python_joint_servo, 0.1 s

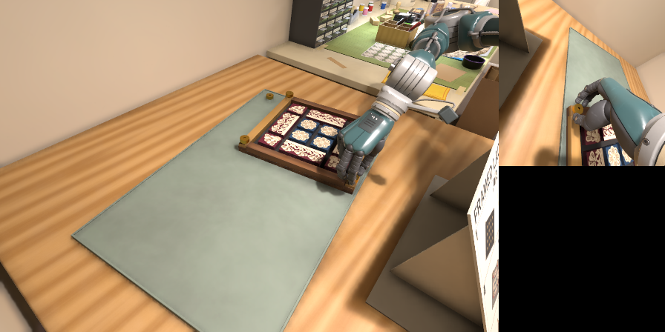R joints 64 50 -83 128 52 -54 28, 414 -9 59, 2 3 -100, 58 82 4, 20, tips 16 29 125, 25 64 126, 6 65 124, -10 43 56, -22 42 51. Torso joints 611. Base. Camera 477 551 522, 23 -71 -66, -94 -34 3
arm.servo_j([1.116, 0.878, -1.455, 2.234, 0.904, -0.937, 0.483])
arm.gripper.move(0.020)
arm.move_thumb(0.016, 0.029, 0.125)
arm.move_index(0.025, 0.064, 0.126)
arm.move_middle(0.006, 0.065, 0.124)
arm.move_ring(-0.010, 0.043, 0.056)
arm.move_little(-0.022, 0.042, 0.051)
torso.move(0.611)
base.move(0.000, 0.000, 0.000)

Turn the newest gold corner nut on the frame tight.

arm.servo_j([1.233, 0.882, -1.528, 2.126, 1.317, -0.814, -0.065])
arm.gripper.move(0.025)
arm.move_thumb(0.015, 0.027, 0.124)
arm.move_index(0.025, 0.067, 0.125)
arm.move_middle(0.006, 0.069, 0.124)
arm.move_ring(-0.010, 0.042, 0.057)
arm.move_little(-0.021, 0.041, 0.051)
torso.move(0.612)
